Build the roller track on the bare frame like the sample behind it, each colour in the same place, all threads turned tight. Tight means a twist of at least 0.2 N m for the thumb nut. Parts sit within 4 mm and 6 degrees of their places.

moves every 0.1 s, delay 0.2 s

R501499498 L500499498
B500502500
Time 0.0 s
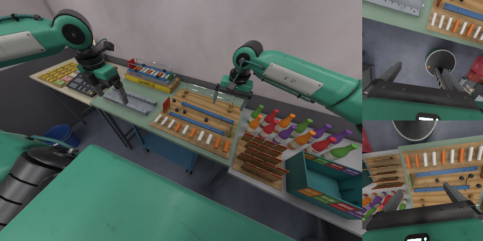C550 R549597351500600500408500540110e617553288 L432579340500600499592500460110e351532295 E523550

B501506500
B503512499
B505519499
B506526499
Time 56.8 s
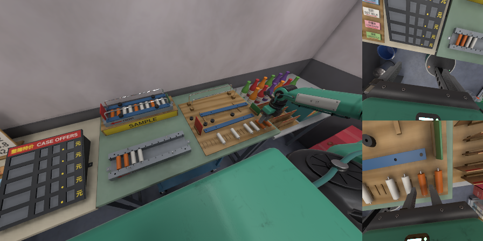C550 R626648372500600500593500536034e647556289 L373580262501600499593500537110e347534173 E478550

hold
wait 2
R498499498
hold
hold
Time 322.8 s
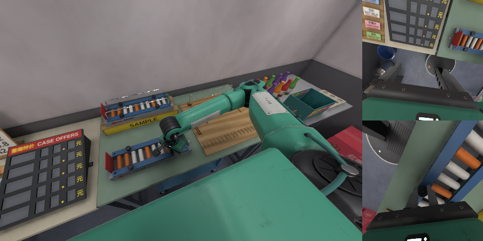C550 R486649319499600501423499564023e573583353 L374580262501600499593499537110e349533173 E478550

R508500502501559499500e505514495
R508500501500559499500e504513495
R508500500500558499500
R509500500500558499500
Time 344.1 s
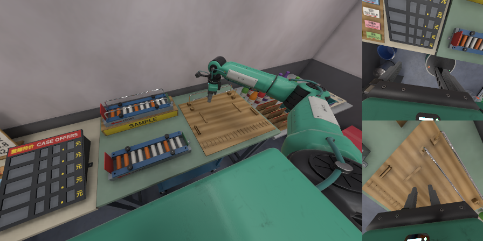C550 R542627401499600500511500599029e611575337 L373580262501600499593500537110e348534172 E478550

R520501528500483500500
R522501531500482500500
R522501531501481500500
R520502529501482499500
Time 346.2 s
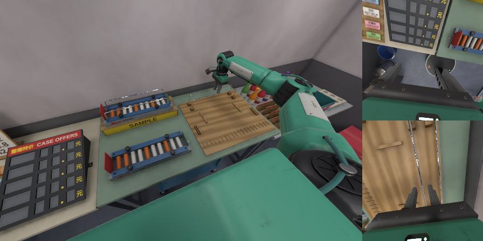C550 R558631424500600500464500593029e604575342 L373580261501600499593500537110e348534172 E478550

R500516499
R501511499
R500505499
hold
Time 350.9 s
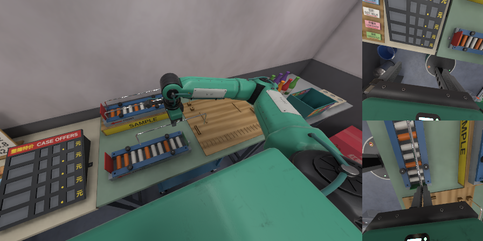C550 R483618337499600503464497593005e573579354 L373580262501600499593500537110e348534173 E478550

R465503456e449491506
R465505456
R469509462
R476512471
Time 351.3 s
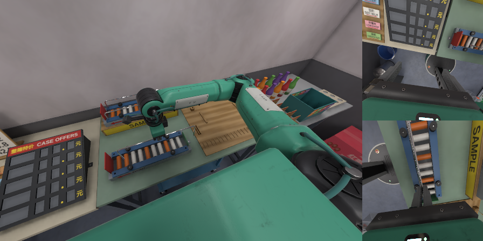C550 R466620317499600503464496593005e552578356 L373580262501600499593500537110e348534173 E478550

R486515481
R495515491
R500511497
R502505500
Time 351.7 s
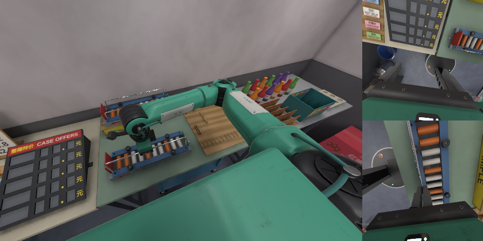C550 R460626310499600503464497593005e541582355 L374580262501600499593500537110e348533173 E478550

hold
hold
R501499499501500500500
hold
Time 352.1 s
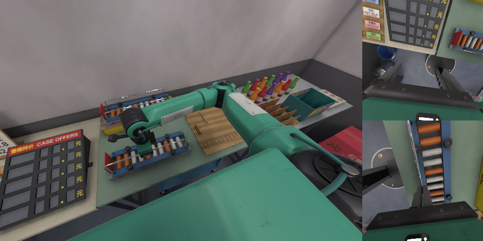C550 R460628310498600503464497593005e541583354 L373580262501600499593500537110e348534173 E478550

hold
R502501500
R503503500501500501500
hold
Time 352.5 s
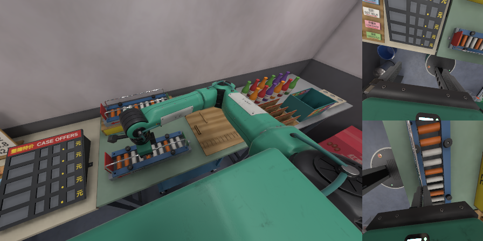C550 R460628310498600504464496593005e541583354 L374580262501600499593500537110e348534173 E478550

R503500499
R502499499
hold
hold
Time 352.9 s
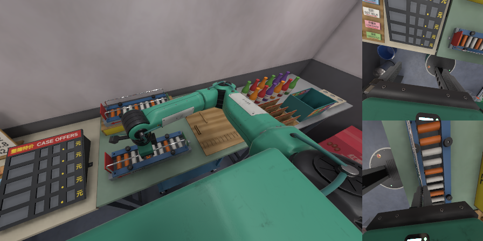C550 R461629310498600505464495593005e542583354 L373580262501600499593500537110e348534173 E478550

hold
R502499500
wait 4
R501500499499500500500
R501503499
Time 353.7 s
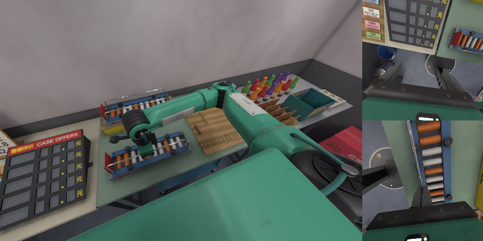C550 R461629310498600505464495593005e542583354 L373580262501600499593500537110e348534173 E478550

R501506499
R501508499
R501507499
R501504499
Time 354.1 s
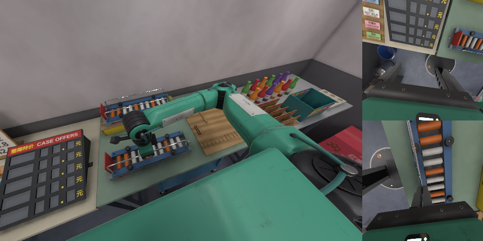C550 R461631310498600504464496593005e542585354 L373580262501600499593500537110e348534173 E478550

hold
hold
hold
R501504500
R502510500
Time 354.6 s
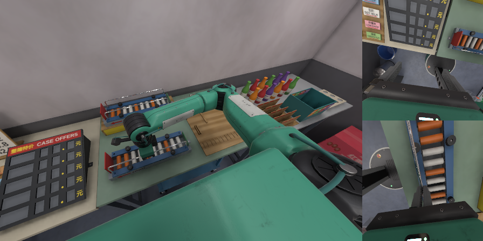C550 R461633310498600504464496593005e542586354 L373580262501600499593500537110e348534173 E478550

R502513499
R501512499
R501507499
hold
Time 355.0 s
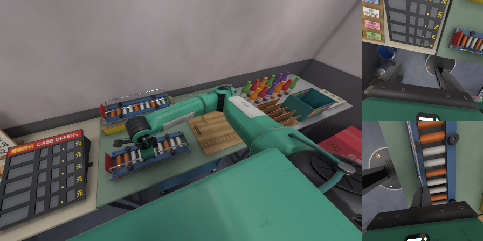C550 R461638310498600504464496593005e543588353 L373580262501600499593500537110e348534173 E478550

hold
R502500500500500500517
hold
R501499499
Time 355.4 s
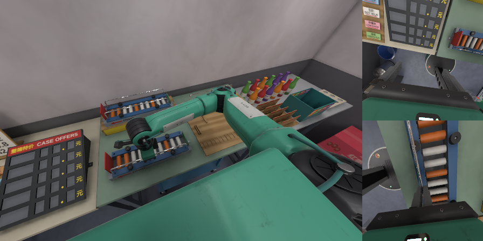C550 R461639310498600504464496593022e543588353 L373580262501600499593500537110e348534173 E478550

hold
R501495499
R501490500
R502481502
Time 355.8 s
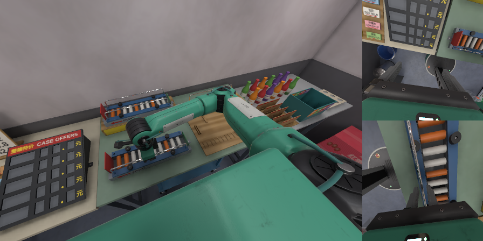C550 R461637310498600504464496593022e543588353 L373580262501600499593500537110e348534173 E478550

R505472506
R512472515499500500504
R522480528
R530488539500500500506
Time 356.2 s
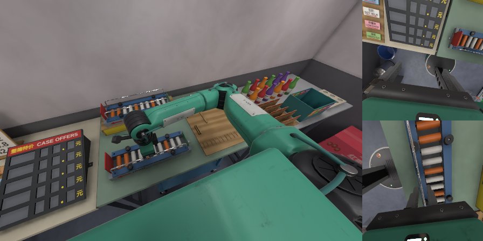C550 R463628313498600503464496593022e546583355 L374580262501600499593499537110e348534173 E478550

R534492544
R534493544
R534494544
R534494545500500499500
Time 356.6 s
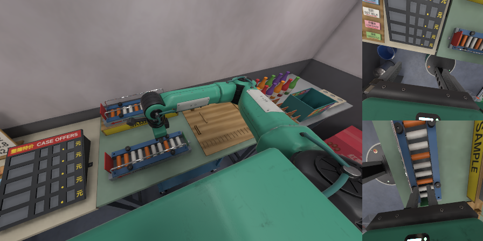C550 R475624330498600503464496593028e565578355 L373580262501600499593500537110e348534172 E478550

R534495545
R534496545
R535497545500500500500
R535497545
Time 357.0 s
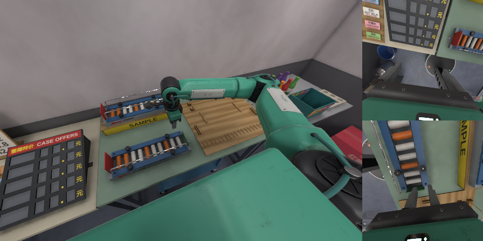C550 R489622350499600503464497593028e583575352 L373580262501600499593499537110e348534173 E478550

R534498545499500500500
R533499544
R533500543
R529500538
